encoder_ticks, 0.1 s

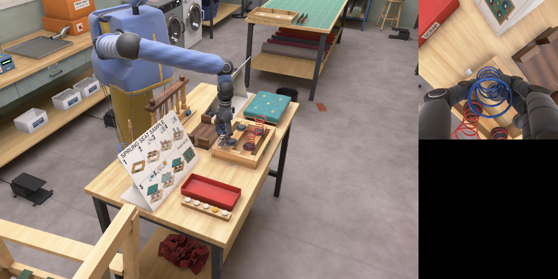R joints 111 19 -119 81 -72 22 -7, 895 -96 1001, 1 -1 -100, -93 37 -1, 40, tips 0 -31 176, 15 31 178, -15 31 178. Torso joints 677. Base. Camera 1865 -1125 1992, -59 56 -58, 69 72 0
3316,2260,696,2969,1229,2304,1966,40,0,-31,176,15,31,178,-15,31,178,677,0,0,2048

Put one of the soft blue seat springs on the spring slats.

3312,2239,731,3010,1220,2293,2035,25,0,-21,174,15,22,176,-15,22,176,677,0,0,2048
